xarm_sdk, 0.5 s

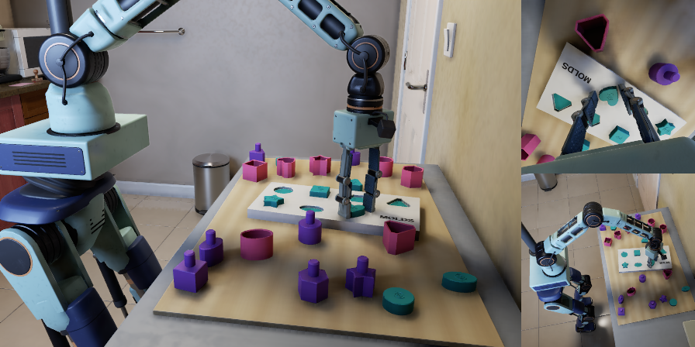R 614 -31 910, -1 -1 -100, -75 -66 1, 50. Base. Camera 592 -857 1251, -19 93 -33, 98 20 -1
arm.set_servo_cartesian([614.3, -31.1, 910.1, 179.4, 0.0, -48.3])
arm.set_gripper_position(306)
base.move(0.0, 0.0, 0.0)

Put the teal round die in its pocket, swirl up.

arm.set_servo_cartesian([615.9, -38.3, 931.5, 179.4, -0.1, -47.6])
base.move(-0.1, 0.0, 0.0)
